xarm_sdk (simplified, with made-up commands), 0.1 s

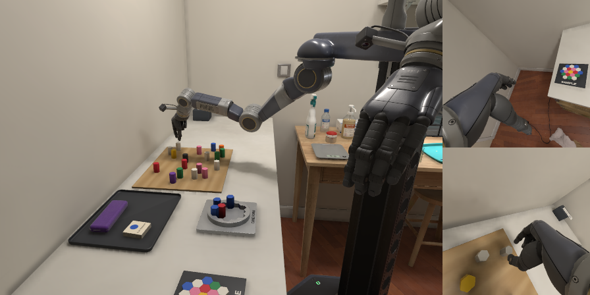R 280 -808 79, 0 0 -100, -22 -98 0, 16, tips 15 25 124, 15 69 126, 7 44 74, -10 40 66, -21 39 59. L 559 239 353, 0 0 -100, -100 0 0, 96, tips 15 12 123, 21 -106 124, 4 -106 125, -13 -107 122, -28 -104 102. Base. Camera 957 401 522, -58 -74 -34, -79 62 -1
right.set_servo_cartesian([280.1, -808.2, 79.0, 179.8, -0.1, -12.6])
right.set_gripper_position(143)
right.move_thumb(15.2, 25.1, 124.3)
right.move_index(15.0, 68.8, 125.7)
right.move_middle(6.7, 43.7, 74.0)
right.move_ring(-9.9, 40.4, 65.9)
right.move_little(-21.2, 39.5, 59.1)
left.set_servo_cartesian([558.8, 238.7, 353.0, 179.9, 0.0, -90.0])
left.set_gripper_position(850)
left.move_thumb(15.1, 12.0, 123.1)
left.move_index(21.1, -105.7, 124.2)
left.move_middle(4.0, -106.2, 125.3)
left.move_ring(-12.5, -106.9, 121.5)
left.move_little(-28.1, -104.4, 102.2)
base.move(0.0, 0.0, 0.0)

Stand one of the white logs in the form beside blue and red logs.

right.set_servo_cartesian([280.3, -806.0, 78.9, 179.8, 0.0, -12.6])
right.set_gripper_position(141)
right.move_thumb(15.3, 24.3, 124.3)
right.move_index(14.5, 68.9, 125.6)
right.move_middle(6.6, 43.8, 74.1)
right.move_ring(-10.0, 40.1, 65.3)
right.move_little(-20.9, 39.5, 59.2)
left.set_servo_cartesian([558.8, 238.8, 352.9, 179.9, 0.0, -90.0])
base.move(0.0, 0.1, 0.0)
